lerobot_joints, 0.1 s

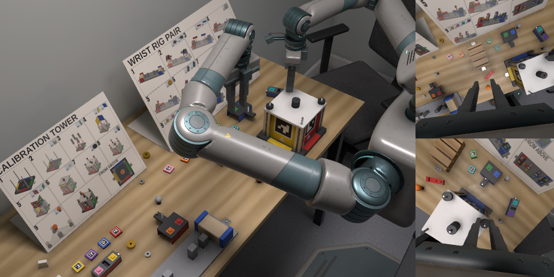R joints 107 42 -95 117 104 -90 -134, 520 -183 160, 0 0 -100, 48 -88 0, 25. L joints 110 29 -86 105 110 -98 -116, 541 101 258, 0 0 -100, -24 -97 0, 34. Torso joints 606. Base. Camera -118 1027 1275, 45 -54 -71, -78 -62 -3
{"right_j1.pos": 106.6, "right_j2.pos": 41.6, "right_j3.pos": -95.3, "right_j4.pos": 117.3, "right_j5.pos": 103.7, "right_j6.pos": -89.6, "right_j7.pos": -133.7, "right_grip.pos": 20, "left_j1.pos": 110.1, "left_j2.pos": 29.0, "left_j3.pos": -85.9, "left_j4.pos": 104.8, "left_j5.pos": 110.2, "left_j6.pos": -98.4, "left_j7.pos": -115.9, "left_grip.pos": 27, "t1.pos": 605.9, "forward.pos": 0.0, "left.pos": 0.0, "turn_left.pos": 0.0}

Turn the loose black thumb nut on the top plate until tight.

{"right_j1.pos": 107.3, "right_j2.pos": 41.8, "right_j3.pos": -96.2, "right_j4.pos": 117.3, "right_j5.pos": 104.0, "right_j6.pos": -89.0, "right_j7.pos": -124.1, "right_grip.pos": 10, "left_j1.pos": 110.0, "left_j2.pos": 29.0, "left_j3.pos": -85.9, "left_j4.pos": 104.8, "left_j5.pos": 110.2, "left_j6.pos": -98.4, "left_j7.pos": -115.9, "left_grip.pos": 27, "t1.pos": 606.3, "forward.pos": 0.0, "left.pos": -0.1, "turn_left.pos": 0.0}
